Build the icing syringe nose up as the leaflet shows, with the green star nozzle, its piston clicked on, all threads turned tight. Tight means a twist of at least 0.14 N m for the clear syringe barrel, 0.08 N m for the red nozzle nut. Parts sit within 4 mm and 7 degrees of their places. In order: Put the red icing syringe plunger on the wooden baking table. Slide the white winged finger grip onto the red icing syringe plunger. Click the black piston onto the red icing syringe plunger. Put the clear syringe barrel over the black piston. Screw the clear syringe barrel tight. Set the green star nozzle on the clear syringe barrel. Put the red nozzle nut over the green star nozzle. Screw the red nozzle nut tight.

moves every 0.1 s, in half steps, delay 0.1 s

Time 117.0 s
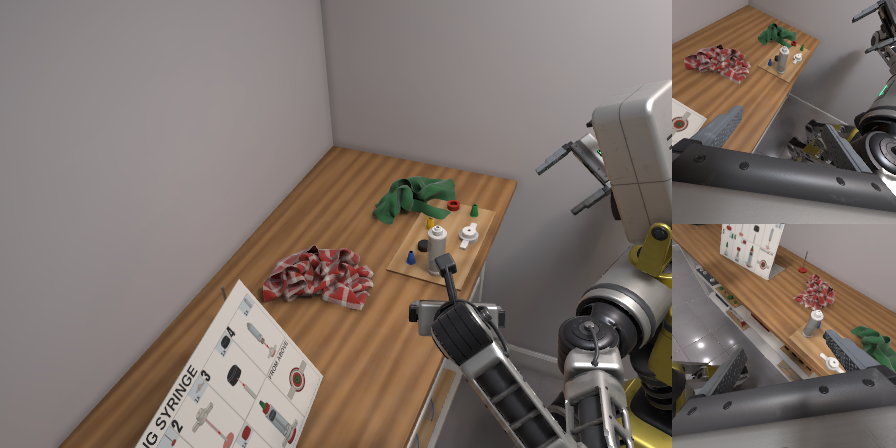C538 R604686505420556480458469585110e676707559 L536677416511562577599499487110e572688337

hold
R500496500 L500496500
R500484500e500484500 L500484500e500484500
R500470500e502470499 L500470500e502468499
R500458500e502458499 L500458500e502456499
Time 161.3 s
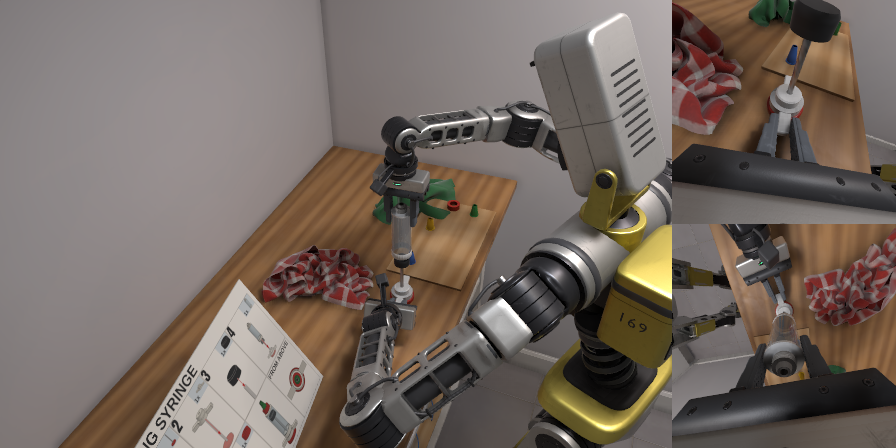C538 R521698502500600500408500540045e588656527 L519753493524553581596500472017e500701380

R500508500
R500516500
R501524502
R499532503
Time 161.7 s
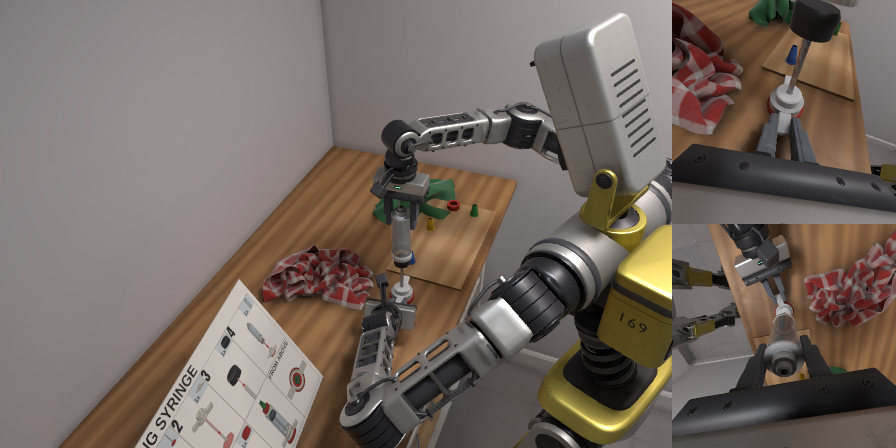C538 R521702502500600500408500540045e588657528 L519753493524553581596500472017e500701380

R498540501
R500554500
R500564500
R500568500
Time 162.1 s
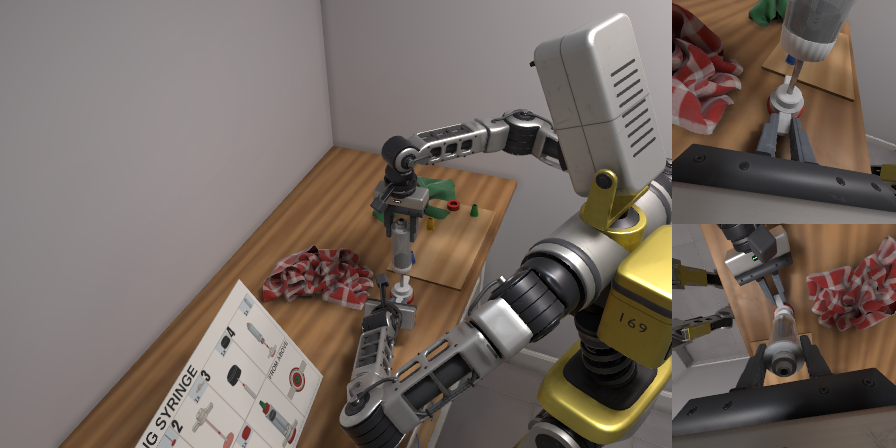C538 R521713502500600500408500540045e588663529 L519753493524553581596500472017e500701380

R500564500
R502550499
R500536500
R500524500
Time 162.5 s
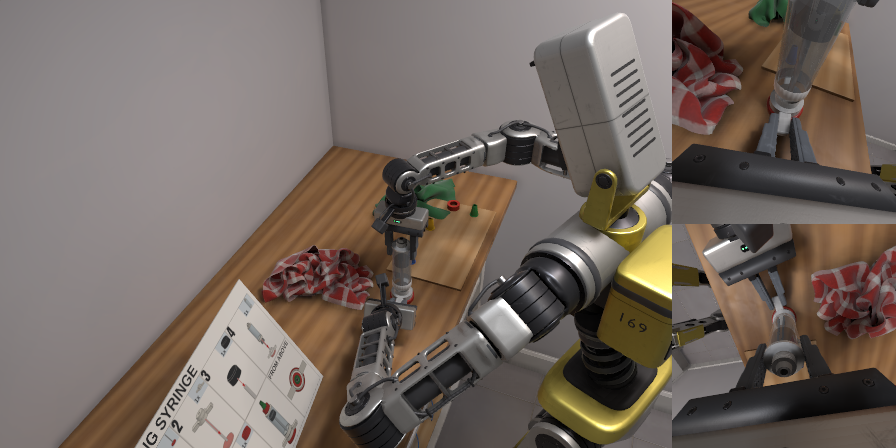C538 R521725502500600500408500540045e588669529 L519753493524553581596500472017e500701380

R500514500
hold
hold
R500504500500544500500
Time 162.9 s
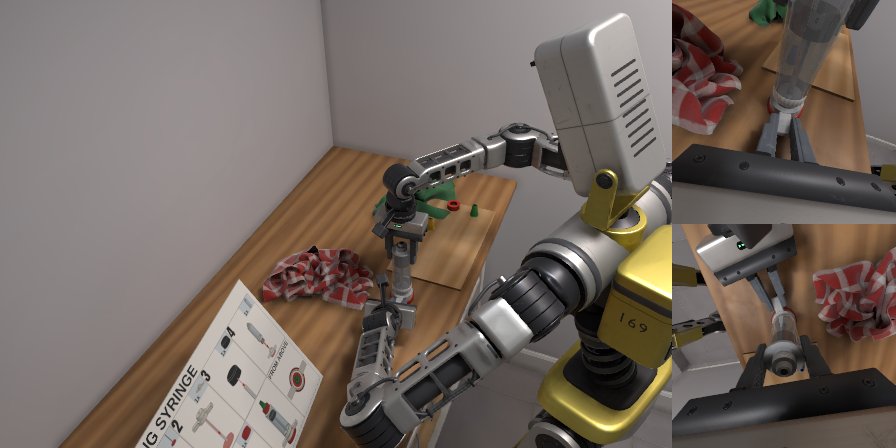C538 R521726502500600500408500540045e588670529 L519753493524553581596500472017e500701380

R500504500502590499500
R500504500500606500500
R501504502500606500500
R501504502502606499500
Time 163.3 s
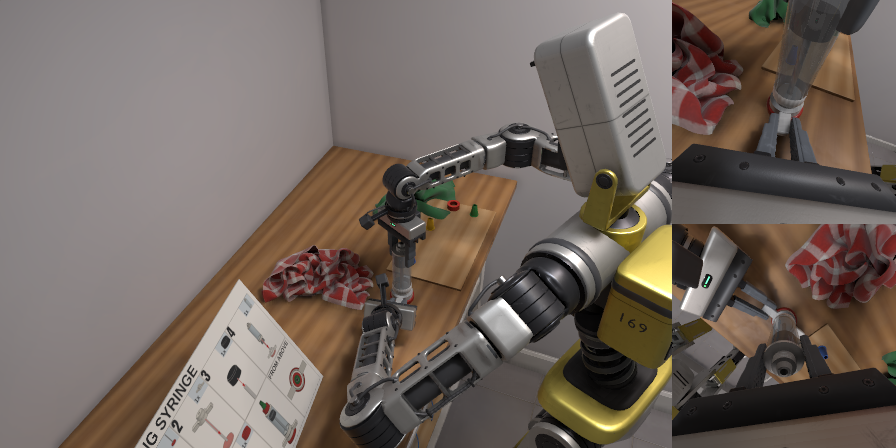C538 R521726502500600500458500591045e588670529 L519753493524553582596500472017e500701380

R500504500502608499500
R501504502502608499500
R501504502502606499500
R501504502502606499500
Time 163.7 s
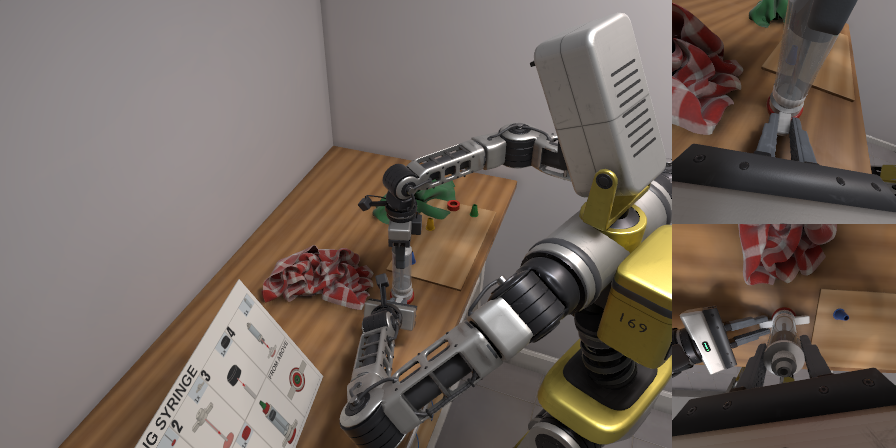C538 R521726502500600500536501593045e588670529 L519753493524553582596500472017e500701380

R501504502502608499500
R501504502502608499500
R500504500502608499500
R500504500502606499500
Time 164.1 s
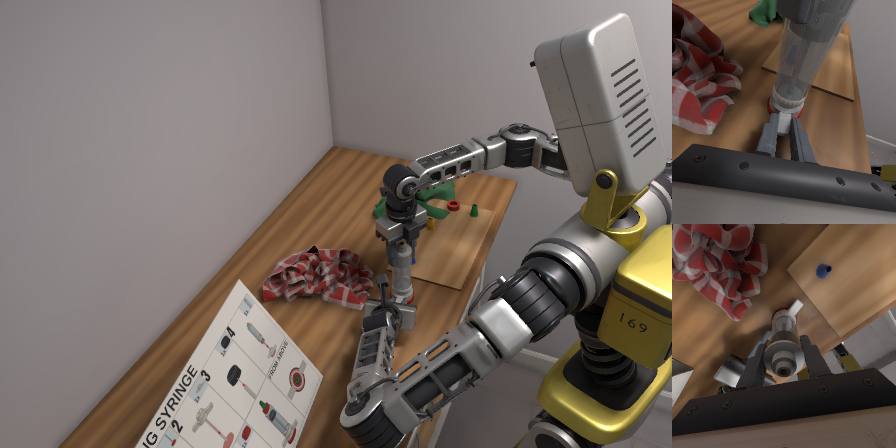C538 R521726502500600500596500529045e588670530 L519753493524553582596500472017e500701380

R500504500502606499500
R500504500502608499500
R500504500502608499500
R500504500502606499500
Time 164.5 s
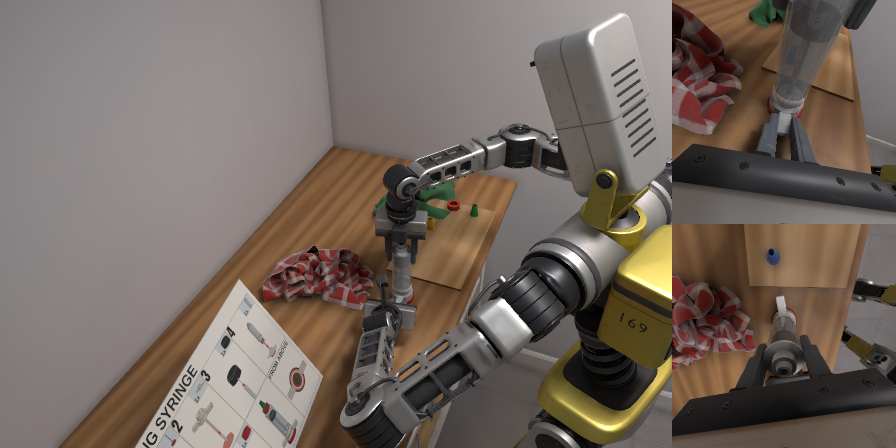C538 R521726502500600500592500460045e588671529 L519753493524553582596500472017e500701380

R500504500500600500500
R500504500500562500500
R500504500500522500500
hold
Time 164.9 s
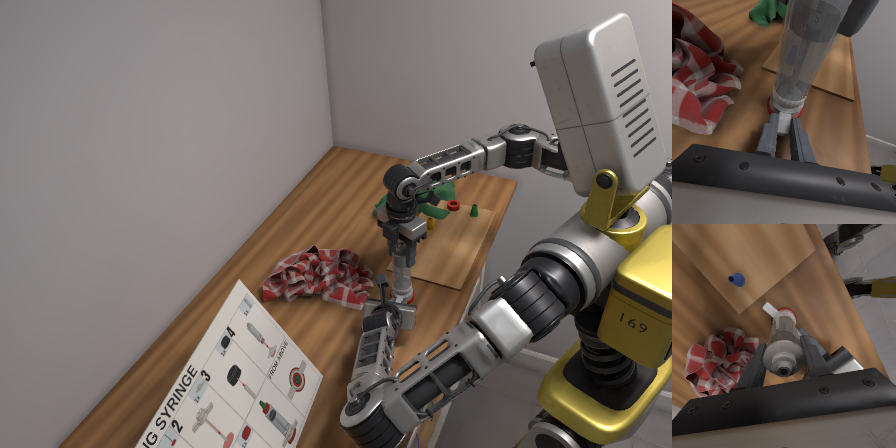C538 R521726502500600500564500423045e588671530 L519753493524553582596500472017e500701380

hold
R500504500499500498511
hold
hold
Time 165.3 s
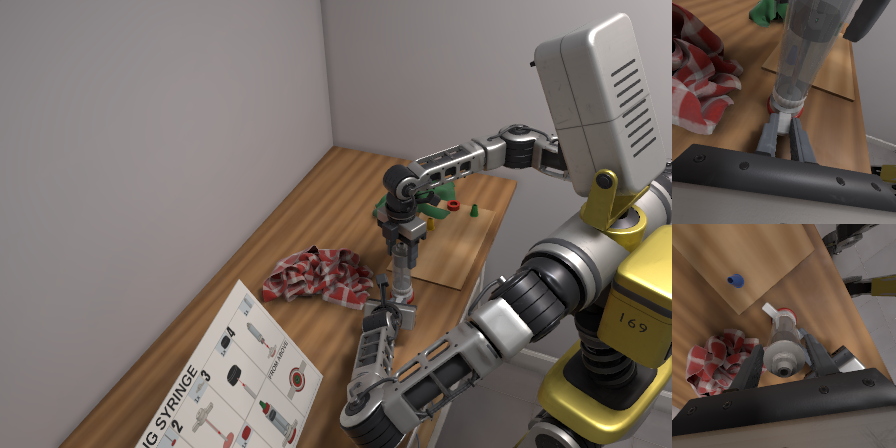C538 R521727502500600500564500423056e588671529 L519753493524553582596500472017e500701380

hold
R500498500500494500500
R500498500500454500500
R500498500500412500500
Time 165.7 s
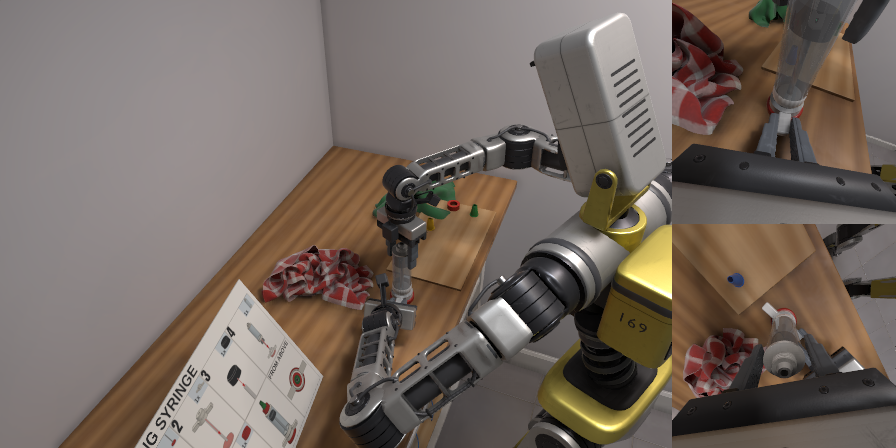C538 R521727502500600500574500433056e588671529 L519753493524553581596500472017e500701380

R500498500500394500500
R500498500500392500500
R500500500500392500500
R500500500500390500500
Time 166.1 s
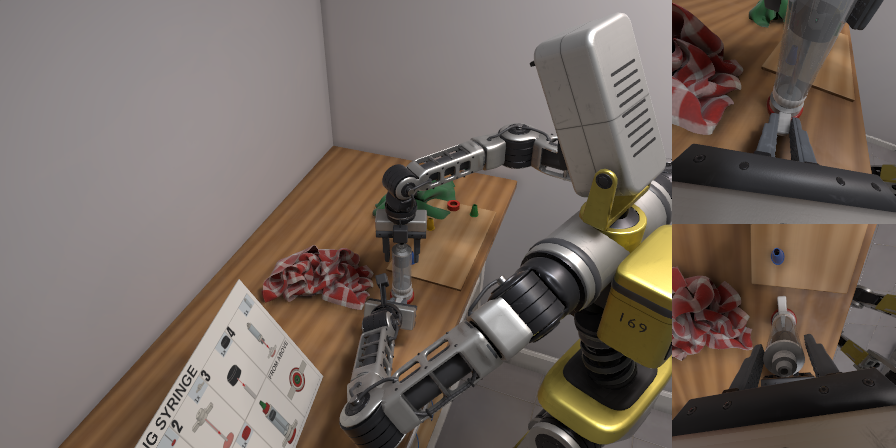C538 R521726502500600500600500508056e588670529 L519753493524553581596500472017e500701380

R500498500498390501500
R500498500498392501500
R498500501500392500500
R498502501500390500500
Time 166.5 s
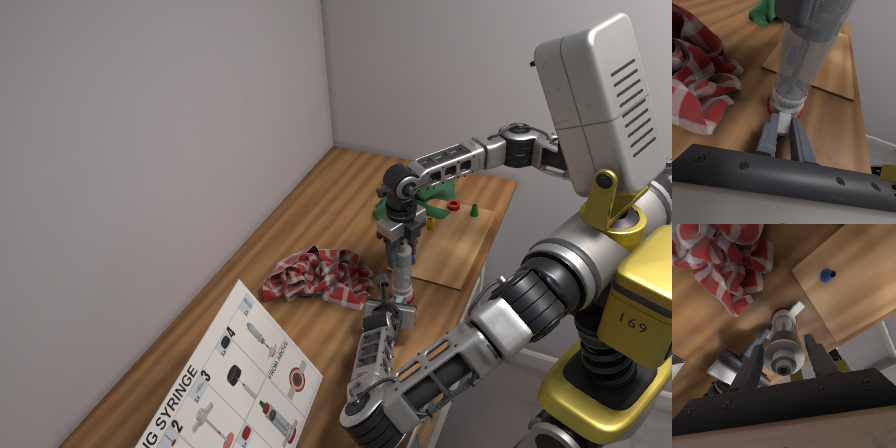C538 R521726502500600500553500585056e588670529 L519753493524553581596500472017e500701380

R500500500500390500500
R500500500500392500500
R500500500500392500500
R500500500497390499500
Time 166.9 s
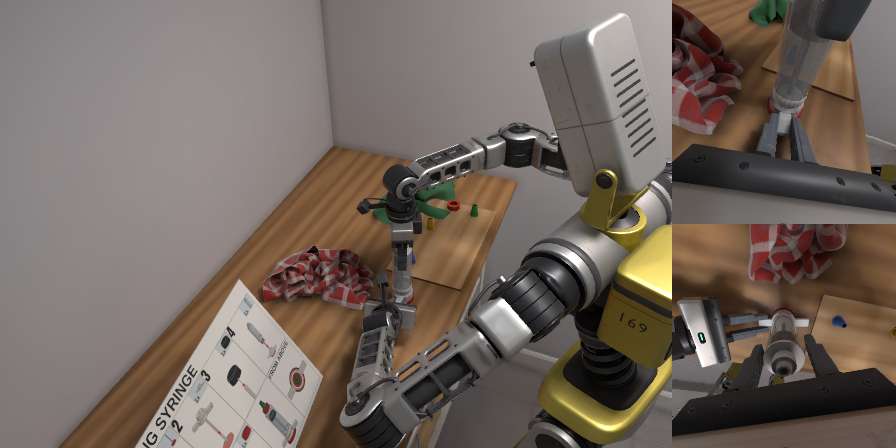C538 R521726502500600500484500599056e588670529 L519753493524553581596500472017e500701380

R500500500497390499500
R500500500500392500500
R500500500500392500500
R500500500500390500500
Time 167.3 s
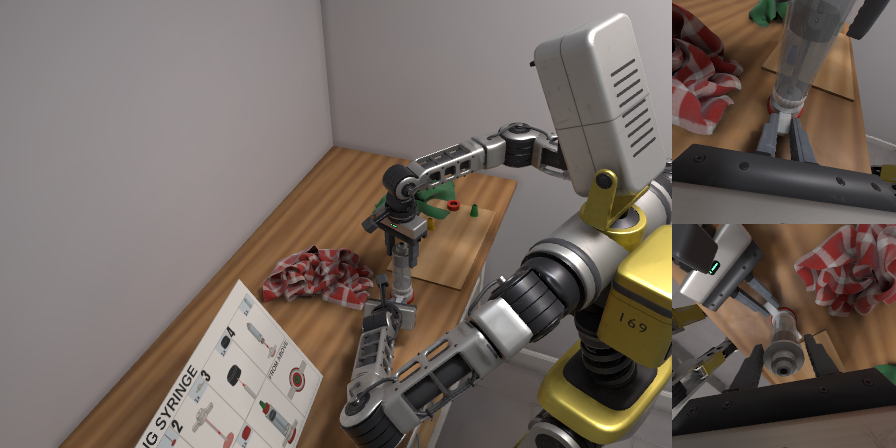C538 R521726502500600500416500554056e588670529 L519753493524553581596500472017e500701380

R500500500500390500500
R500500500498392501500
R498500501497392499500
R500500500499398498500
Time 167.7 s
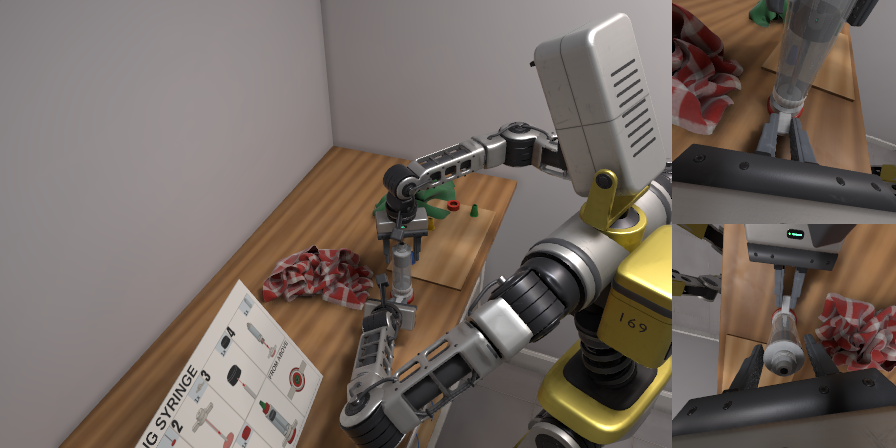C538 R521726502500600500406500466056e588670529 L519753493524553581596500472017e500701380

R500500500500436500500
R500500500500478500500
hold
R500500500500500500482
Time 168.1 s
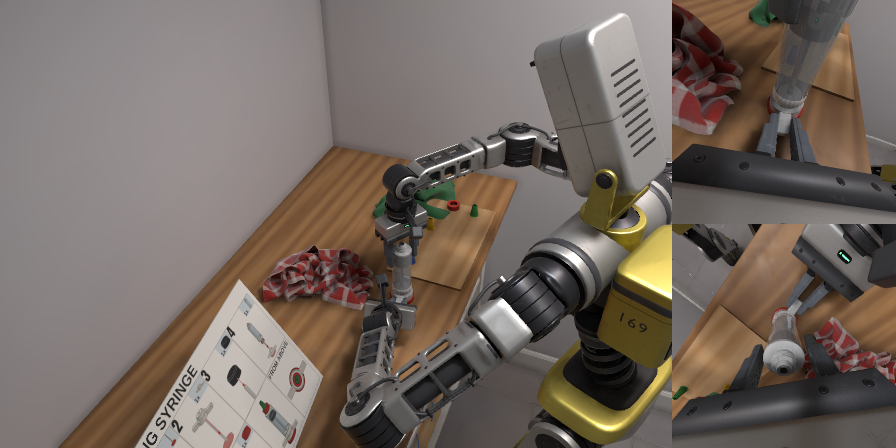C538 R521726502500600500414500449056e588669529 L519753493524553581596500472017e500701380

hold
hold
hold
R500500500500508500500
R500500500500546500500
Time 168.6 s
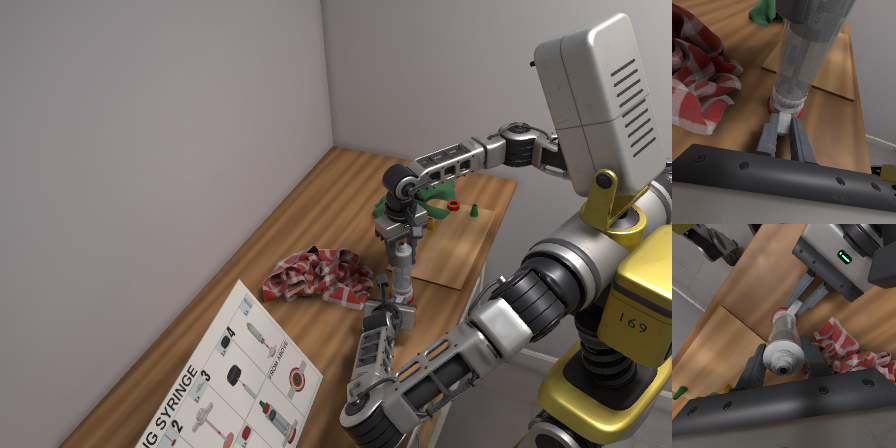C538 R521726502500600500414500449045e588669529 L519753493524553581596500472017e500701380

R500500500500588500500
R500500500500606500500
R500500500503608501500
R500500500503608501500
